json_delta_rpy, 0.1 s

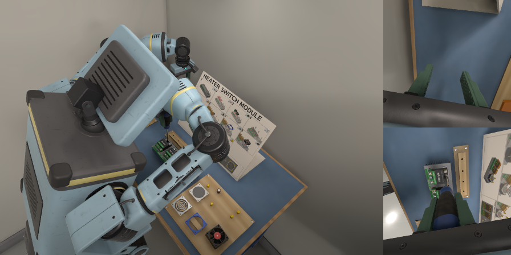R 378 69 196, 3 -6 -100, 97 23 2, 29. L 600 317 125, 0 0 -100, -100 0 0, 51. Base. Camera 79 -553 973, 36 53 -76, 85 -53 4

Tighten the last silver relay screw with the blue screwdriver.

{"right": {"position": {"x": -0.7, "y": -0.1, "z": 0.0}, "rotation": {"roll": 0.0, "pitch": 0.0, "yaw": -12.6}, "grip": 0.00}}
